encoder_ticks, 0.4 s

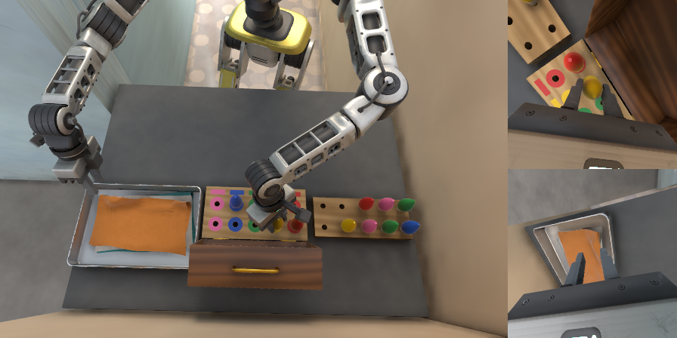R joints 69 20 -50 49 -126 80 -91, 660 -216 889, 31 10 -95, -89 -31 -32, 28. L joints 83 30 -95 67 -110 84 -77, 581 251 862, 14 28 -95, 89 -46 0, 34. Torso joints 392. Base. Camera 730 227 1561, -35 -11 -93, -35 94 2
2829,2281,1478,2604,610,2956,1013,28,2996,2386,963,2814,799,3001,1177,34,392,0,0,2048

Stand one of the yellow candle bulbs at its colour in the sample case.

2828,2281,1478,2605,610,2956,1013,28,2983,2383,959,2806,793,2986,1178,32,392,0,0,2048
